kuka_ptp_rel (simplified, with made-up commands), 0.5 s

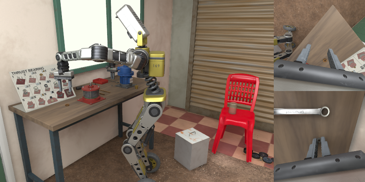R joints 65 67 -80 39 -86 74 -101, 410 -638 13, 0 0 -100, 95 -30 0, 12. L joints 116 51 -122 84 -73 81 -63, 498 331 180, 0 0 -100, 100 -1 0, 51. Torso joints 399. Base. Camera -91 1579 591, 10 -95 -31, -99 -11 0

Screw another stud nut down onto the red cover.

R: PTP_REL {A1 3.61, A2 8.49, A3 0.19, A4 23.35, A5 -4.17, A6 3.83, A7 9.29}
R: GRIP(1.0)
L: PTP_REL {A1 -0.04, A2 -0.06, A3 0.00, A4 -0.09, A5 0.02, A6 0.00, A7 -0.04}
